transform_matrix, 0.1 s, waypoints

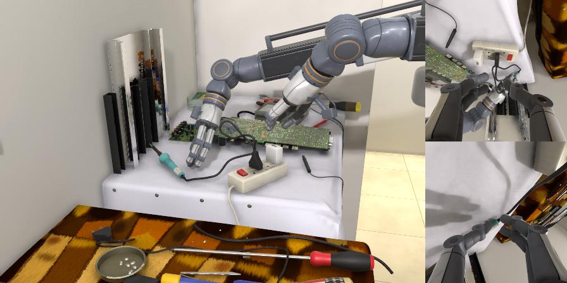R 656 -491 38, 58 30 -76, 15 87 46, 13, tips 0 -16 146, 12 15 146, -12 14 146. L 536 -306 171, 11 -60 -79, 98 20 -1, 24, tips 0 21 146, 12 -20 146, -12 -20 146. Camera 1073 388 489, -44 -81 -38, -87 49 -3
right matrix: -0.799 0.153 0.582 0.656 0.386 0.872 0.300 -0.491 -0.461 0.465 -0.756 0.038; gripper: 0.013; thumb: 0.000 -0.016 0.146; index: 0.012 0.015 0.146; middle: -0.012 0.014 0.146
left matrix: -0.169 0.979 0.114 0.536 0.772 0.204 -0.603 -0.306 -0.613 -0.014 -0.790 0.171; gripper: 0.024; thumb: 0.000 0.021 0.146; index: 0.012 -0.020 0.146; middle: -0.012 -0.020 0.146

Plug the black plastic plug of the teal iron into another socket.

right matrix: -0.807 0.269 0.525 0.655 0.472 0.828 0.301 -0.493 -0.354 0.491 -0.796 0.044; gripper: 0.033; thumb: 0.000 -0.028 0.146; index: 0.012 0.026 0.146; middle: -0.012 0.026 0.146
left matrix: -0.181 0.976 0.122 0.536 0.772 0.218 -0.597 -0.306 -0.609 -0.014 -0.793 0.171; gripper: 0.026; thumb: 0.000 0.023 0.146; index: 0.012 -0.021 0.146; middle: -0.012 -0.021 0.146
